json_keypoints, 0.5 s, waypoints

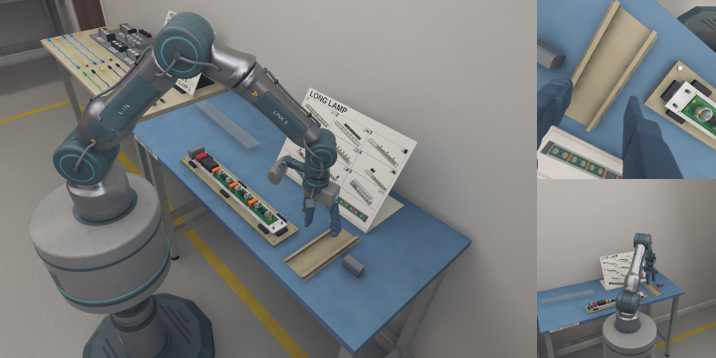R 425 -428 80, -1 1 -100, -24 97 2, 67. Base. Camera -176 -889 853, 53 56 -64, 73 -68 1
{"arm": {"points": [425.8, -429.5, 200.4, 435.5, -469.8, 79.7, 414.3, -385.7, 81.1]}, "base": [0.0, 0.0, 0.000]}

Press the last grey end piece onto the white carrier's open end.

{"arm": {"points": [435.6, -540.9, 179.2, 434.3, -583.2, 58.8, 436.5, -496.5, 59.6]}, "base": [0.0, 0.2, 0.000]}
